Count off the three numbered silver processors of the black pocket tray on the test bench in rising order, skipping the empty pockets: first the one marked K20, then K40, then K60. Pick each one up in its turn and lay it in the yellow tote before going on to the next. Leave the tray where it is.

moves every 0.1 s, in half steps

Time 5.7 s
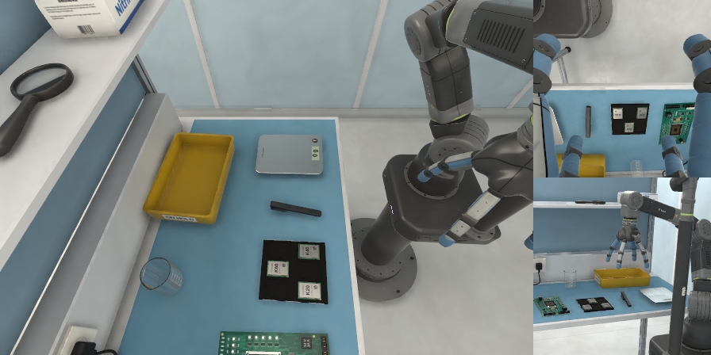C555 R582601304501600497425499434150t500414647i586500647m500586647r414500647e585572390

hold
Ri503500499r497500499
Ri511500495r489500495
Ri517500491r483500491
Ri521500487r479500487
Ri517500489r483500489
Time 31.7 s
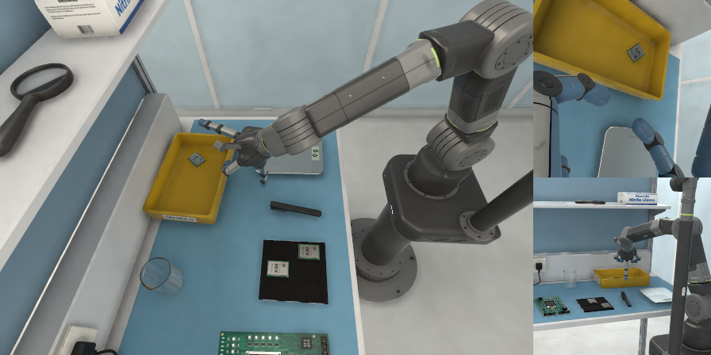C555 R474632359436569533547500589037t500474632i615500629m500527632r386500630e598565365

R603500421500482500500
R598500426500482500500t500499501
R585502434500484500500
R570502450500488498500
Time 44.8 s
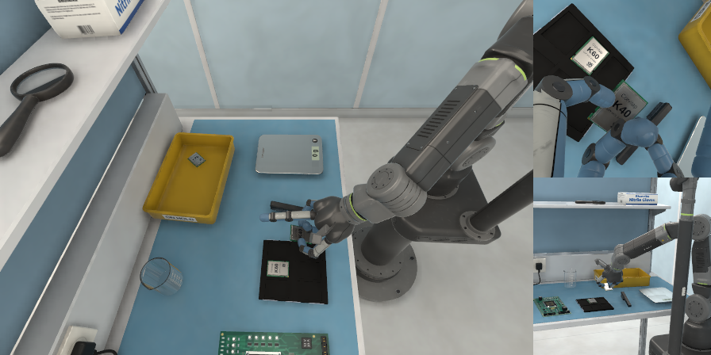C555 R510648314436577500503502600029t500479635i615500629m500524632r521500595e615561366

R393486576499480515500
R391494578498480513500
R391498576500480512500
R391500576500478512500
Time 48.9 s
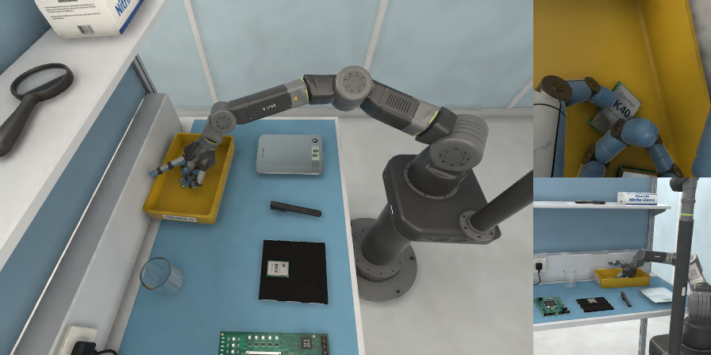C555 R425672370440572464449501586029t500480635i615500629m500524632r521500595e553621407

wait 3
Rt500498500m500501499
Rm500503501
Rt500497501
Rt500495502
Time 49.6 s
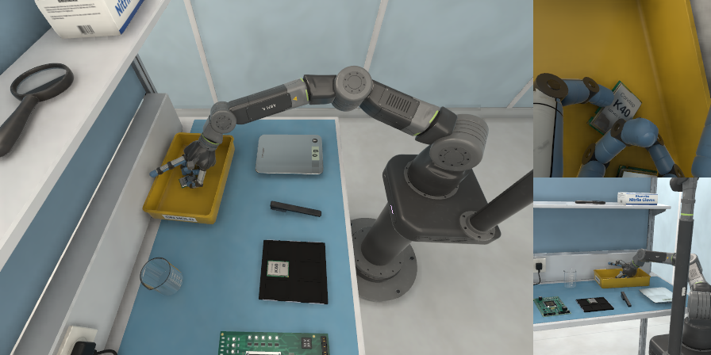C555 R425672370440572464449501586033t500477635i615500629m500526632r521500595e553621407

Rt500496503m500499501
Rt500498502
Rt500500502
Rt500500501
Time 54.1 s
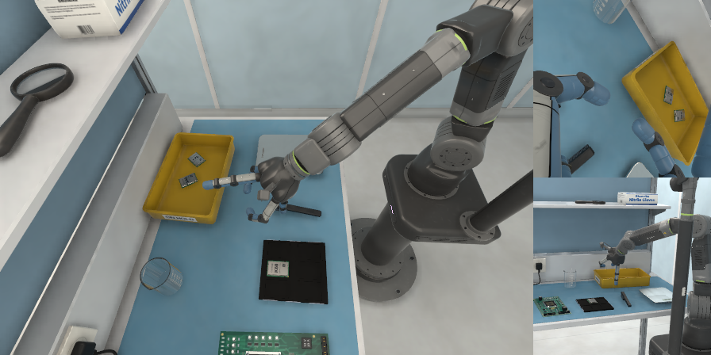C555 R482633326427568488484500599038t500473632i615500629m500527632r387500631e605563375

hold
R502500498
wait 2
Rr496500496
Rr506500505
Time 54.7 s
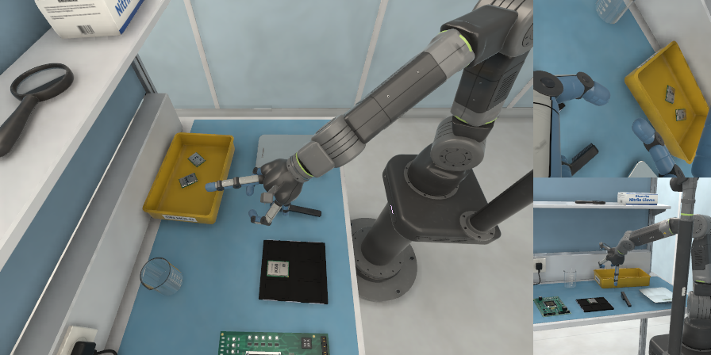C555 R483633325427568488484500599038t500473632i615500629m500527632r387500630e605562374

R500500500500502500500r509500507
Rr512500510
Rr513500509
Rr514500508
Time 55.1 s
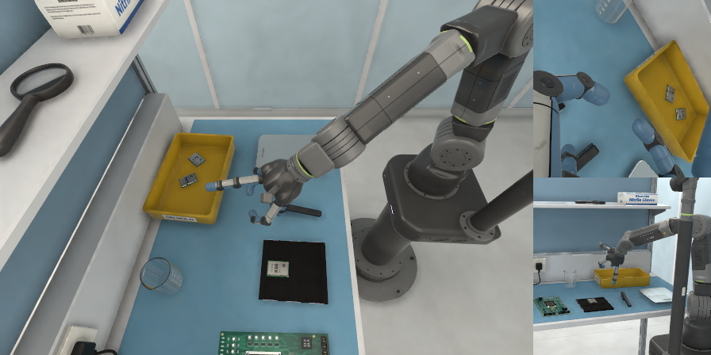C555 R483633325427568489485500599038t500473632i615500629m500527632r401500642e605562374

Rr514500507
Rr514500507
Rr515500506
Rr515500505
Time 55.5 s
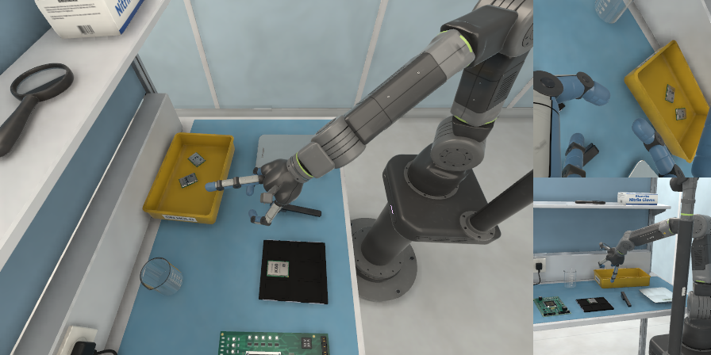C555 R483633325427568489485500599038t500473632i615500629m500527632r419500650e605562374

Rr515500505
Rr515500504
Rr515500503
Rr515500502
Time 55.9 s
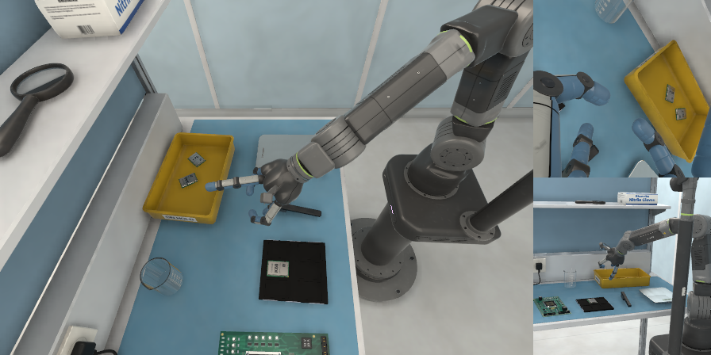C555 R483633325427568489485500599038t500473632i615500629m500527632r437500655e605562374

R504500497r516500502
R507502495r516500501
R516506487500502500500r516500500
R523510481500504500500r516500499
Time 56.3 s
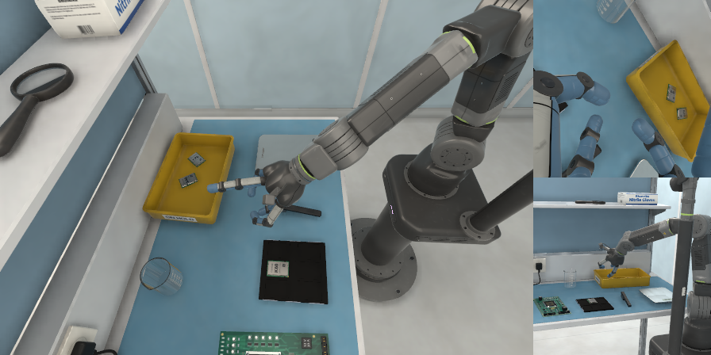C555 R485633324427568489485500599038t500473632i615500629m500527632r456500656e606562374

R533512471500508500500r515500499
R542516465500508500500r515500498
R553518457500510500500r515500497
R558522452500510500500r515500496
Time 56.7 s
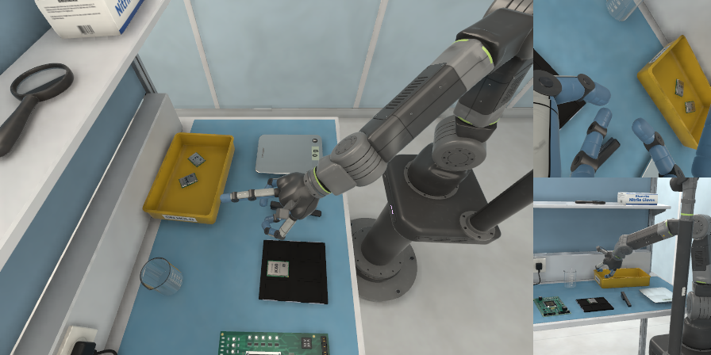C555 R492636318427568493490500600037t500474633i615500629m500527632r473500653e609562371

R563524449500512500500r515500496
R563526447500512500500r514500495
R563528447500512500500r514500494
R559530446500512500500r514500494
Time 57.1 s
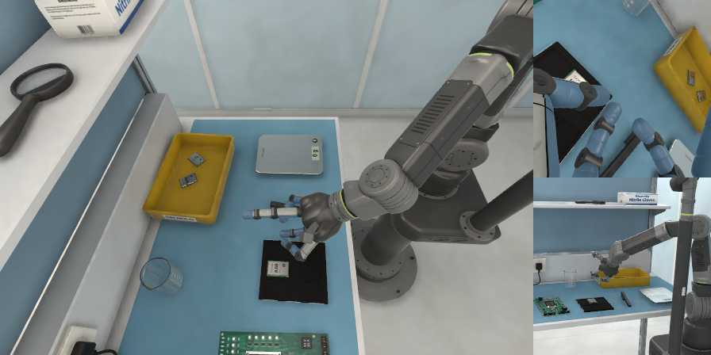C555 R503641309426568498497500600038t500473632i615500629m500527632r490500647e611562368

R554534445502514498500r513500493
R546540444501514496500r513500492
R527550450500512492500r512500492
R503556461499510486500r512500491
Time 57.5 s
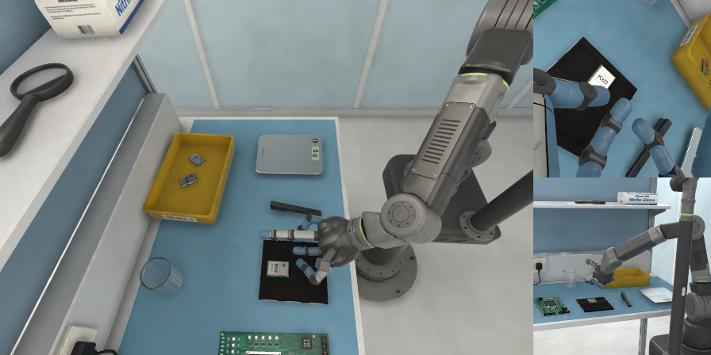C555 R511648300428570504505500600038t500473632i615500629m500527632r505500639e602563367

R473558477499506482500r511500491
R455556490498504480500r509500492
R449552500497502482500r506500493
R455550501497500484500r504500495
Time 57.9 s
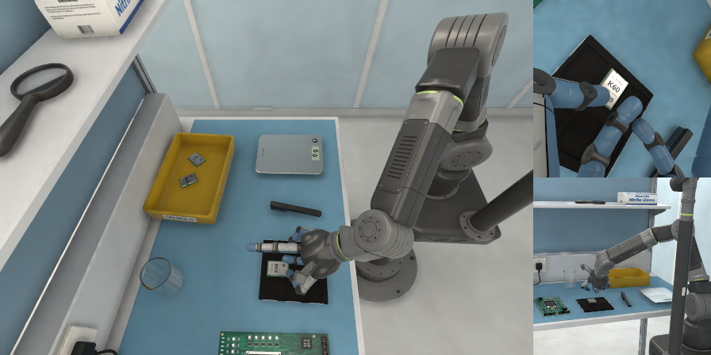C555 R504658298437577505508500600038t500473632i615500629m500527632r516500629e587569367

R466542503498500488500r503500495
R476536501498498490500r502500495
R482528501r502500496
R486522501497500494500r502500496
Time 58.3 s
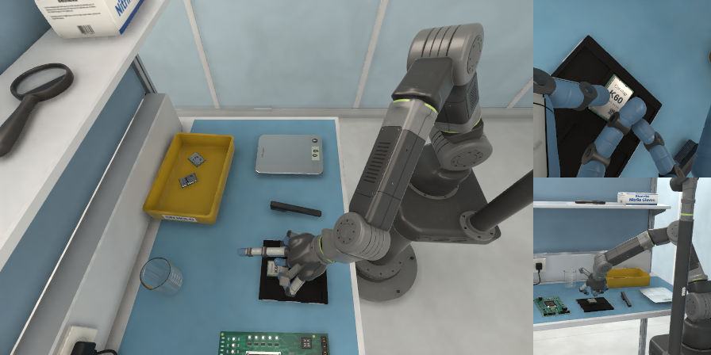C555 R500664299441581504507500600038t500473632i615500629m500527632r518500624e580574367

R490520502r502500495
R492518502499500496500
R494518501r501500496
R494514499499498496500r501500496
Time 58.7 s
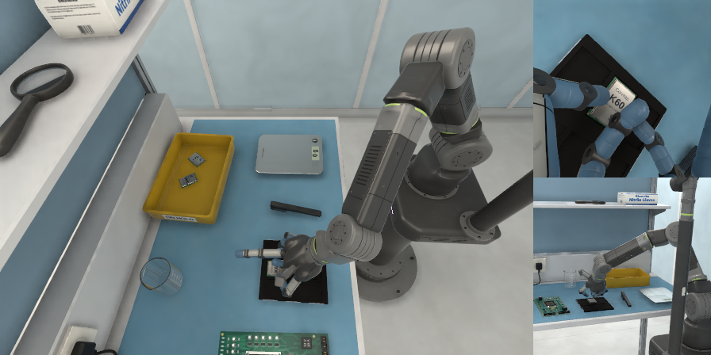C555 R498667299443582504507501600038t500473632i615500629m500527632r520500618e577575367

R494512501r501500496
R494512501r501500496
R496510501r501500496
R498510500500500498500r501500496
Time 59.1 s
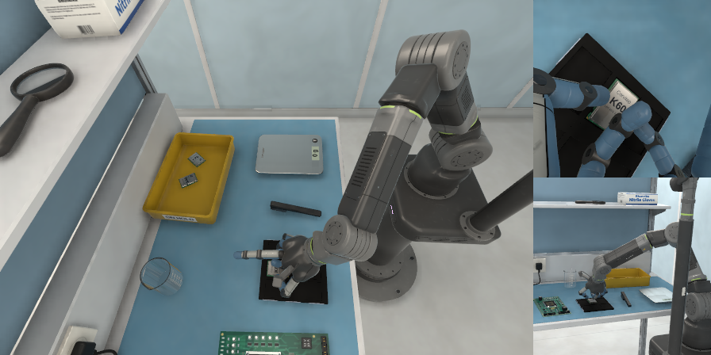C555 R498669299444583503507501600038t500473632i615500629m500527632r522500614e576576367

R498506500r500500496
R498506500r500500496
R498504500r500500496
Rr500500496
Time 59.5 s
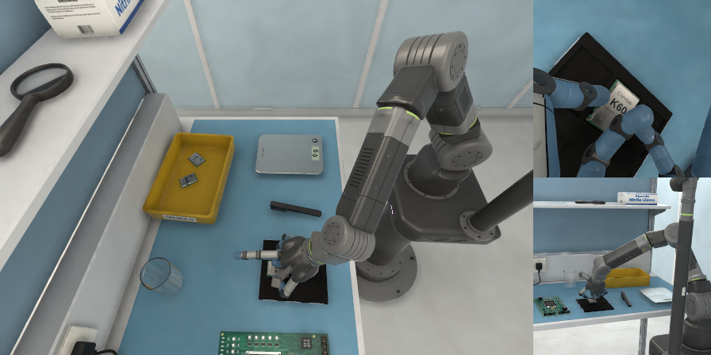C555 R497670299444583503507501600038t500473632i615500629m500527632r522500608e575577367

Rr500500495
Rr500500495
Rr500500495
Rr500500496
Rr500500496
Rr499500496
Rr499500496
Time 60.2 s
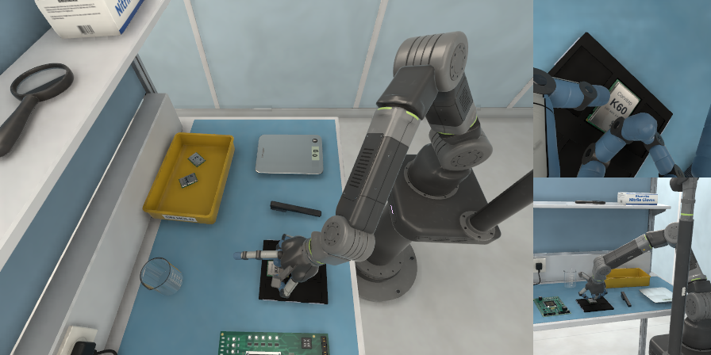C555 R497670299444583503507501600038t500473632i615500629m500527632r521500599e575577367

Rr499500496
Rr499500496
hold
hold
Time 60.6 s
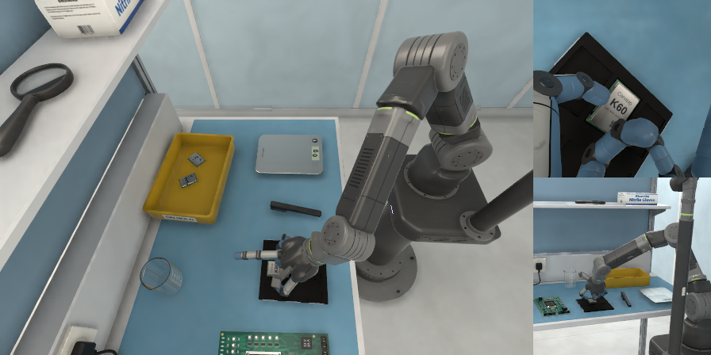C555 R497670299444583503507501600038t500473632i615500629m500527632r520500594e575577367

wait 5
R500504498498502500500
R498506498
R498510498
R498508498
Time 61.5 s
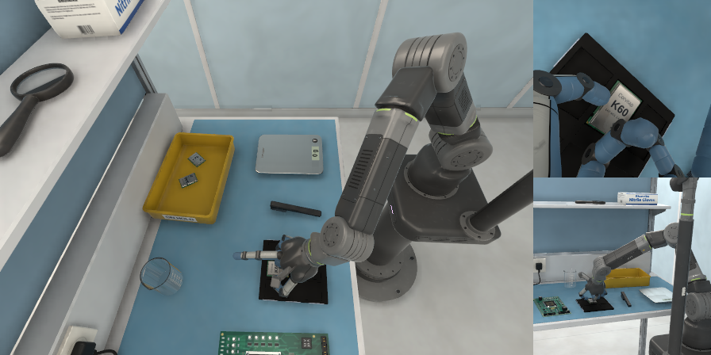C555 R497671299444583503508502600038t500473632i615500629m500527632r520500594e574577367

R500508500
R500508500
R502508500
R500508500
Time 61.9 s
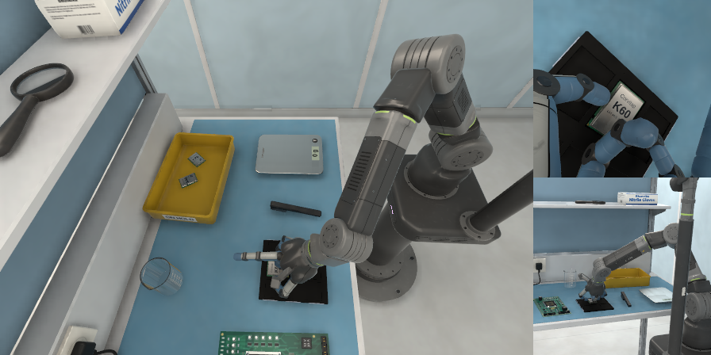C555 R497672299444583503508502600038t500473632i615500629m500527632r520500594e574578366

R500508500
R500508500
R500508500
R500500500
hold
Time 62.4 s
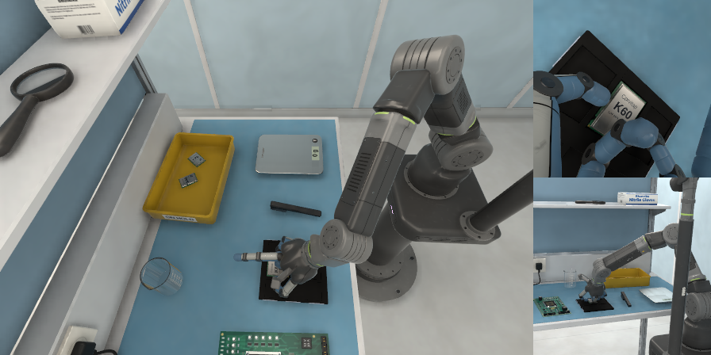C555 R497673298444583503508502600037t500473632i615500629m501526631r520500594e573578366

hold
hold
R500500500
hold
hold
R500498500
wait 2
R500498500
hold
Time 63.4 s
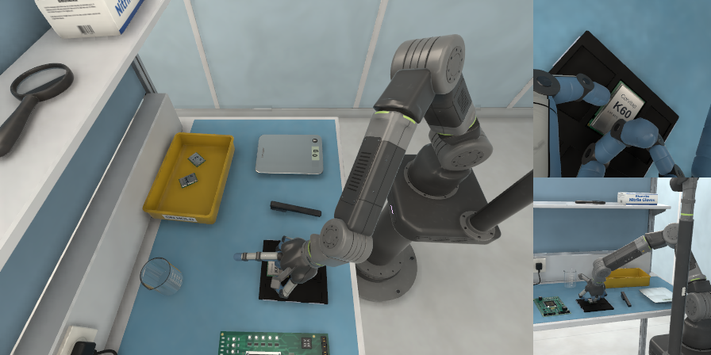C555 R497672299444583503508502600038t500473632i615500629m500527632r520500594e574578366

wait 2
Rt500502502m500499501
hold
Rm500497499
Rt500504499
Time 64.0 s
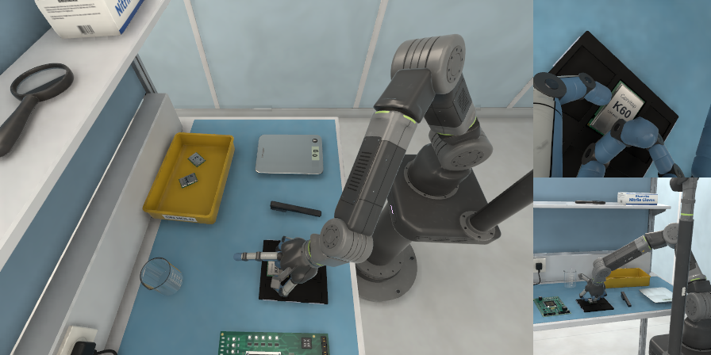C555 R497672299444583503508502600035t500475634i615500629m500526633r520500594e574578366

Rt500504499m500497499
Rt500504499m500497499
Rt500504498m500497498
Rt500504498
hold
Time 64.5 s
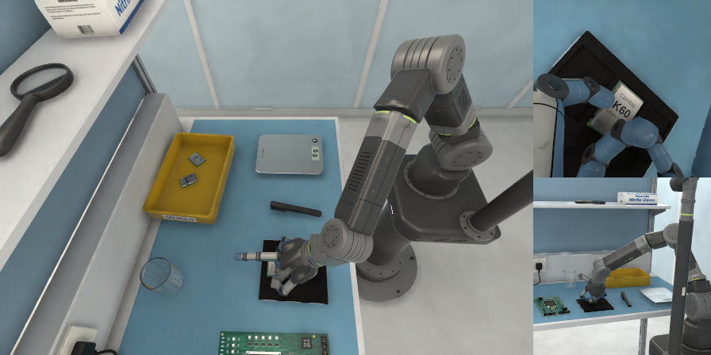C555 R497672299444583503508502600029t500479633i615500629m500524631r520500594e574578366

Rt500504498
Rt500504498
hold
Rt500504498
hold
R500498500
R500494500
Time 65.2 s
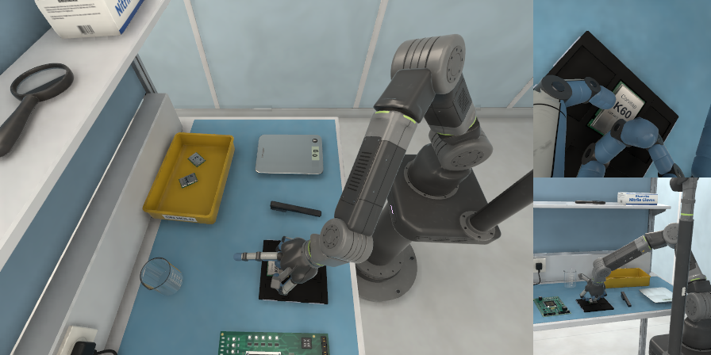C555 R497672299444583503508502600029t500480633i615500629m500525632r520500594e574578366

R500486500
R500480500
R500470500
R500462500
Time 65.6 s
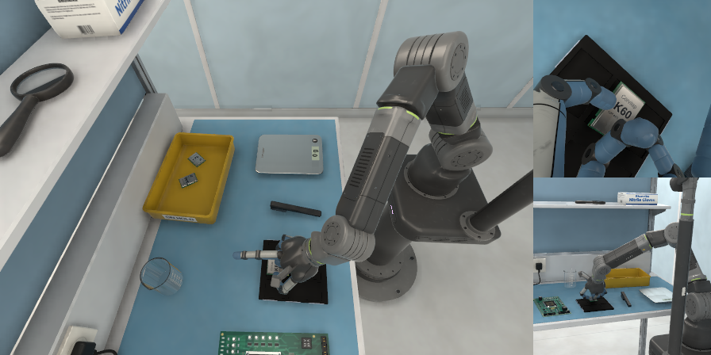C555 R497669298444583503508502600029t500481633i615500629m500526632r520500594e575577367

R500450500501500504500
R498438500501500506500
R493420505502498510500
R481406516500494512500
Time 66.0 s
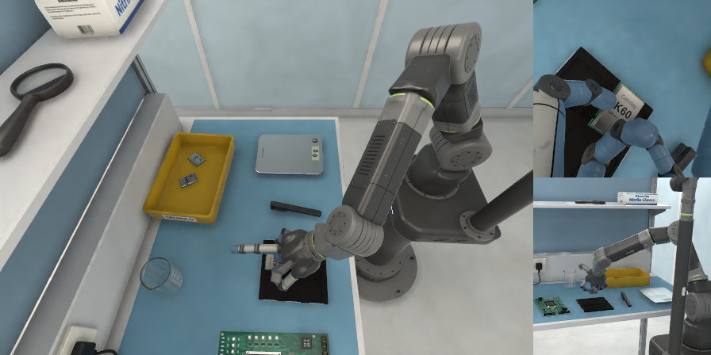C555 R496657299441581503507502600029t500481633i615500629m500525632r520500594e579574368

R456416537499484516500
R430436557500476518500
R409466575500470518500
R400482581500466518500
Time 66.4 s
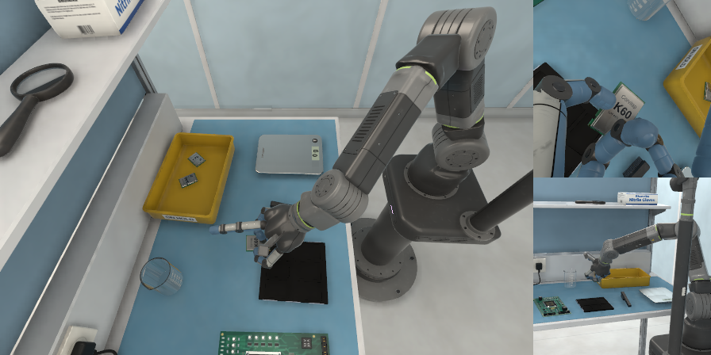C555 R484647308433574494493502600029t500480633i615500629m500526632r520500594e585570374

R398496583499466516500
R398500583499466515500
R398502583498466513500
R396502583500466510500
